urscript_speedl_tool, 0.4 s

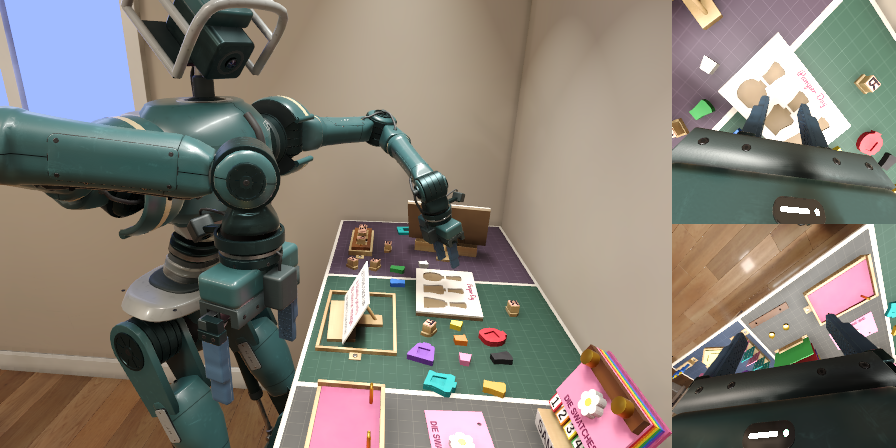R -86 313 424, 0 100 0, 45 0 89, 110. L 280 474 1040, 30 94 17, 45 2 -89, 41. Base. Camera 1364, 0 34 94, 100 0 0

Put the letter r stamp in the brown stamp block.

speedl(in_tool([0.000, 0.000, 0.000, 0.00, 0.00, 0.00]), a=5) # right
rq_move(0) # right
speedl(in_tool([0.096, 0.254, 0.051, -0.24, -0.24, 0.76]), a=5) # left
rq_move(161) # left
set_base([0.000, 0.000, 0.000])
